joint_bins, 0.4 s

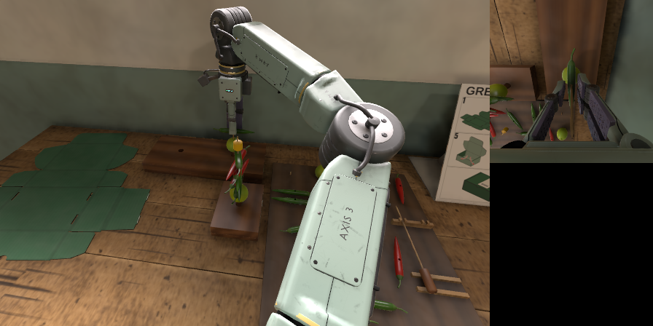R joints 25 107 -79 70 -77 105 -42, 808 128 1002, 1 1 -100, 100 1 1, 21. Torso joints 619. Base. Camera 240 12 1358, 75 11 -65, 15 -99 0

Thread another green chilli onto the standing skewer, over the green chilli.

160 132 138 146 134 134 118 45 128 128 128 128
